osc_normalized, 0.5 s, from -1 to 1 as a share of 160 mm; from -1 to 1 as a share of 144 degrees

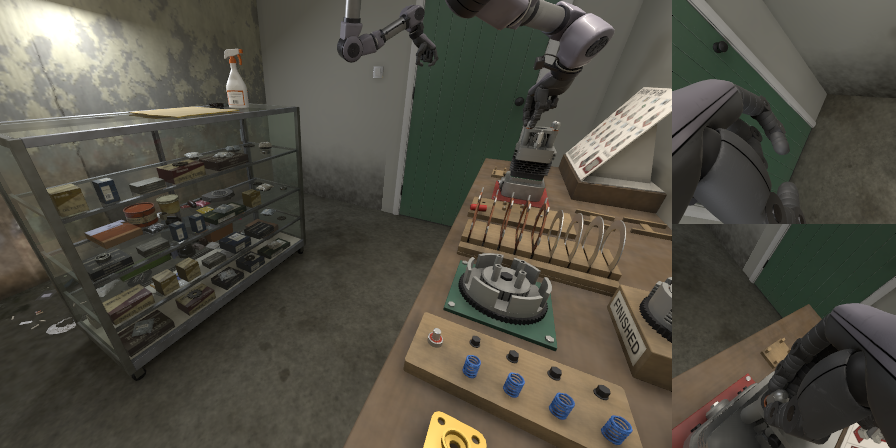R 353 -362 1034, 0 0 -100, 48 88 0, 6, tips 15 35 124, 21 58 125, 5 55 125, -11 40 63, -27 38 57. L 430 315 1196, 0 0 -100, -100 0 0, 13, tips 15 -27 109, 23 -66 110, 5 -43 74, -11 -40 66, -27 -37 59. Base. Camera -475 -995 1143, 29 84 -46, 94 -33 1

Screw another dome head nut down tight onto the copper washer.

[-0.001, 0.004, -0.007, -0.001, 0.001, -0.147, 1.00, -0.002, 0.017, -0.006, -0.003, -0.019, -0.004, 0.000, -0.018, -0.007, -0.001, 0.001, -0.031, -0.001, -0.001, -0.018, 0.000, 0.000, 0.000, 0.000, 0.000, 0.000, 0.72, 0.000, 0.000, 0.000, 0.000, 0.000, 0.000, 0.000, 0.000, 0.000, 0.000, 0.000, 0.000, 0.000, 0.000, 0.000, 0.000, 0.000, 0.000]
